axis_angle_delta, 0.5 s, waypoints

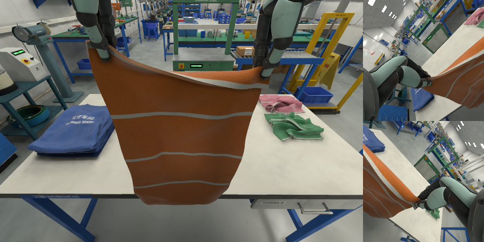R 394 -116 1256, 4 0 -100, 100 0 4, 1, tips 13 28 105, 16 42 105, 7 42 107. L 395 99 1282, 13 0 -99, -99 0 -13, 0, tips 13 -29 106, 18 -41 105, 3 -42 105. Base. Head 0 29. Camera 179 0 1332, 78 0 -63, 0 -100 0

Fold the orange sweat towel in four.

right position: -1.0 0.0 -7.6; rotation: 0.01 0.99 -0.14 0.8; gripper: 0.0; thumb: 0.2 2.4 -0.9; index: 0.0 -1.2 -0.5; middle: -0.2 -0.9 -0.5
left position: -1.0 0.0 -7.6; rotation: 0.04 1.00 -0.04 0.9; gripper: 0.1; thumb: 0.3 -2.5 -1.0; index: -0.2 1.4 -0.6; middle: 0.0 0.5 -0.3
base: 0.0 0.0 0.0
